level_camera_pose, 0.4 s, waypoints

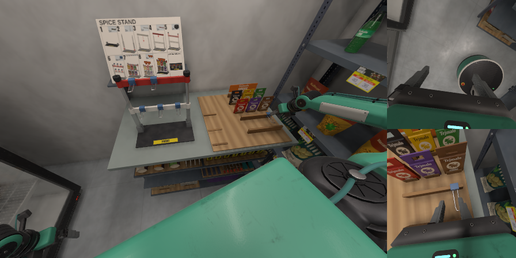R 499 526 588, -8 85 52, 99 0 15, 34. L -521 664 -5, 0 100 0, 90 0 43, 110. Base. Head -26 49. Camera 1487, 0 75 66, 100 0 0
R625632397492585552599500515034 L370666249500600500590500543110 B500500500 E500500

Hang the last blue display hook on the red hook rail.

R628639399492585552599500515034 B499500500 E501500
